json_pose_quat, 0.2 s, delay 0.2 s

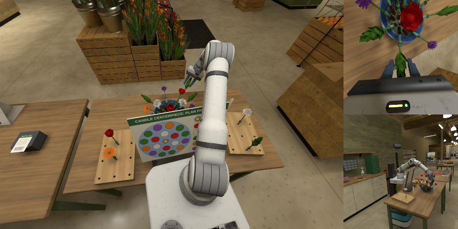R 694 -159 186, 2 44 -90, 41 82 41, 37. Base. Head -14 54. Camera -4 132 830, 57 -14 -81, -24 -97 0
{"arm": {"position": [0.694, -0.159, 0.186], "rotation": [0.038, -0.208, -0.952, -0.221], "gripper": 0.037}, "base": [0.000, 0.000, 0.000], "head": [-0.239, 0.940]}

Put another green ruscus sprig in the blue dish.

{"arm": {"position": [0.689, -0.153, 0.178], "rotation": [0.037, -0.208, -0.952, -0.220], "gripper": 0.035}}
